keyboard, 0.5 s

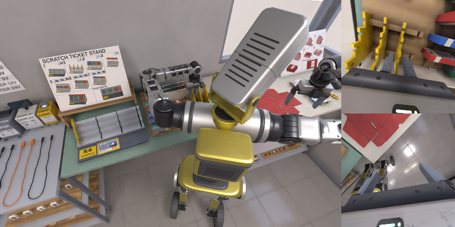R 592 575 550, 0 100 0, 98 0 -20, 110. L 125 761 841, 0 100 1, -95 0 -30, 26. Base. Camera 852, -2 75 66, 100 3 0

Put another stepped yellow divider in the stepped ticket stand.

L> f1 x26
